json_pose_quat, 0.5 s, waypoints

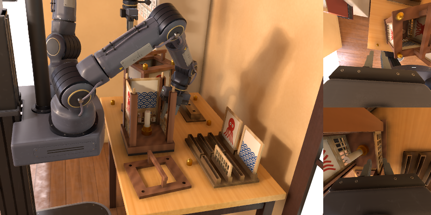R 442 -29 123, -26 2 -96, 96 -6 -26, 32. L 382 384 364, 1 0 -100, 0 -100 0, 20. Base. Camera -10 -1144 756, 32 84 -44, 94 -32 6
{"right": {"position": [0.442, -0.029, 0.123], "rotation": [0.097, -0.722, -0.679, 0.092], "gripper": 0.032}, "left": {"position": [0.382, 0.384, 0.364], "rotation": [0.001, -1.000, 0.000, -0.003], "gripper": 0.020}, "base": [0.000, 0.000, 0.000]}

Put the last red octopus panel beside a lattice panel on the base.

{"right": {"position": [0.590, -0.066, 0.171], "rotation": [0.042, -0.728, -0.683, 0.041]}}
